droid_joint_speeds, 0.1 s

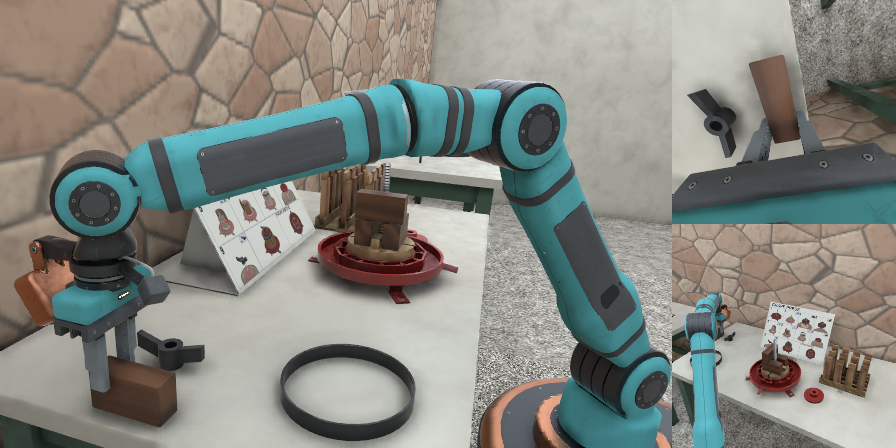R joints -33 32 70 0 77 39, 821 493 48, 0 0 -100, 11 99 0, 34. Base. Camera 465 961 418, 18 -94 -30, -98 -20 5

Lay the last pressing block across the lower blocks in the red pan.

[0.07, -0.19, 0.00, 0.00, 0.19, -0.07, 1.00, 0.000, 0.000, 0.00]
